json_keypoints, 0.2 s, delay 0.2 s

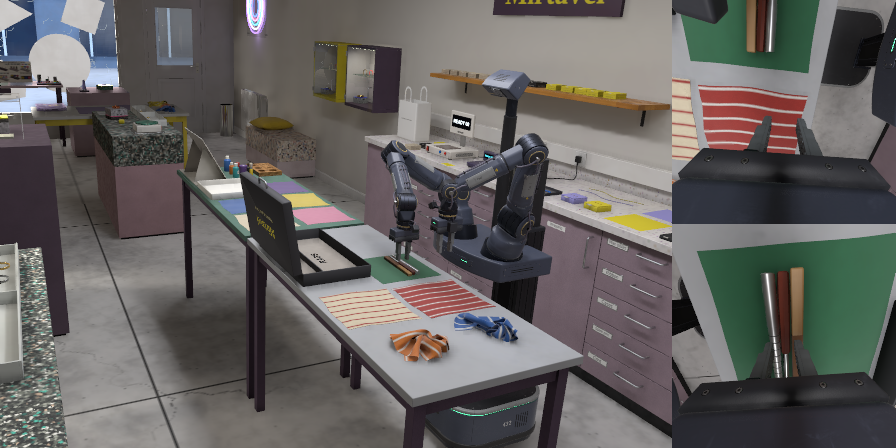R 437 4 892, 0 0 -100, 100 0 0, 29. L 386 201 987, 0 0 -100, -100 0 0, 35. Base. Camera 1746 2032 1774, -43 -85 -30, -90 43 4
{"right": {"points": [437.3, 3.4, 1012.2, 412.7, 3.6, 892.2, 461.4, 3.7, 892.2]}, "left": {"points": [385.9, 201.3, 1106.9, 358.4, 201.1, 986.9, 413.4, 201.2, 986.9]}, "base": [0.0, 0.0, 0.000]}

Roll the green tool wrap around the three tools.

{"right": {"points": [408.2, -30.8, 1041.1, 382.7, -30.8, 921.2, 433.3, -30.7, 921.1]}, "left": {"points": [371.6, 149.2, 1084.1, 346.7, 149.1, 964.1, 396.7, 149.2, 964.2]}, "base": [0.0, 0.1, 0.000]}
